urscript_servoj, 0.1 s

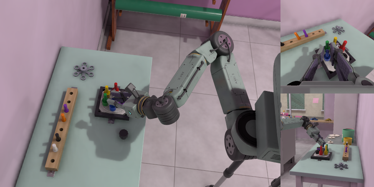R joints 72 105 -69 140 59 -97 -88, 697 -83 96, 75 -37 -55, -45 -89 0, 19. Torso joints 545. Base. Camera 558 535 1054, 4 -57 -82, -98 -17 7
servoj([1.2649, 1.8284, -1.2100, 2.4375, 1.0214, -1.6855, -1.5274])
rq_move(215)
set_torso([0.545])
set_base([0.000, 0.000, 0.0000])

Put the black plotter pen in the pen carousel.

servoj([1.2527, 1.8616, -1.1230, 2.3817, 1.1008, -1.7069, -1.5754])
set_base([0.000, 0.000, -0.0002])
